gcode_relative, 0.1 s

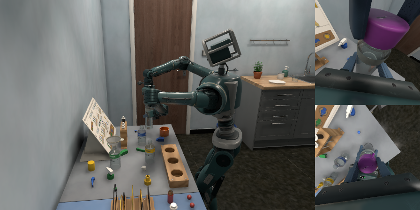R 505 43 233, 0 2 -100, -2 -100 -2, 49. L 513 37 136, 77 -45 -46, -50 -87 0, 54. Base. Camera -165 1419 753, 38 -87 -33, -92 -40 1

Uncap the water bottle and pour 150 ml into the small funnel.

T1 G91 G1 X-0.2 Y-0.4 Z0.5 A-0.1 B0.0 C11.6 S39.8
T2 G91 G1 X0.0 Y0.0 Z0.0 A0.0 B0.0 C0.0 S44.6
